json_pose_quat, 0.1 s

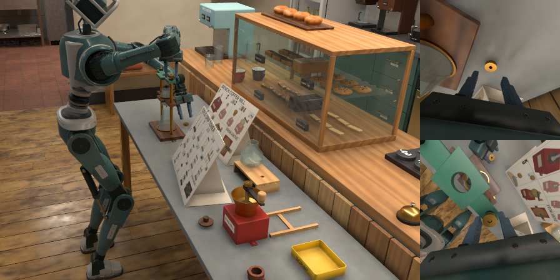R 405 -92 342, 1 0 -100, 90 -44 1, 38. L 532 47 55, 11 -36 -93, 97 25 1, 50. Base. Camera -238 -2161 982, 35 84 -42, 93 -37 3
{"right": {"position": [0.405, -0.092, 0.342], "rotation": [0.003, 0.847, 0.531, 0.002], "gripper": 0.038}, "left": {"position": [0.532, 0.047, 0.055], "rotation": [0.157, 0.601, 0.775, -0.114], "gripper": 0.050}, "base": [0.000, 0.000, 0.000]}

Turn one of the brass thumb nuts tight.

{"right": {"position": [0.405, -0.091, 0.342], "rotation": [0.002, 0.697, 0.717, -0.003]}}
